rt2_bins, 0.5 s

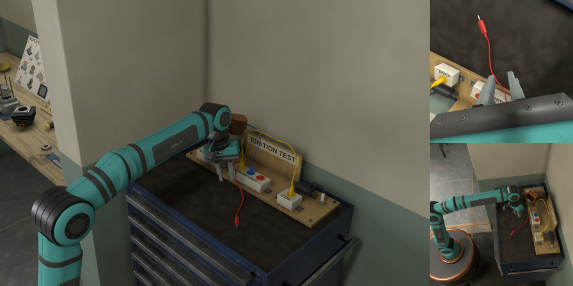R 751 -16 106, 12 -16 -98, -58 79 -19, 26. Camera -224 -867 991, 63 59 -50, 69 -73 1

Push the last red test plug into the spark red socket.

0 112 92 117 115 187 160 194
